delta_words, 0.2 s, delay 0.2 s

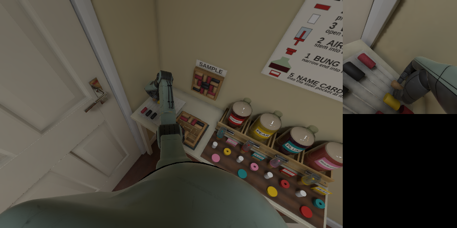R -112 772 682, 16 98 10, -83 8 56, 10, tips 19 35 149, 21 76 150, 8 52 90, -13 48 80. Base. Head 21 55. Camera 802, 0 82 57, 100 0 0

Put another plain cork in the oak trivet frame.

R down 1 close 10t500503500i500498500m500500500r500500500 B500500500
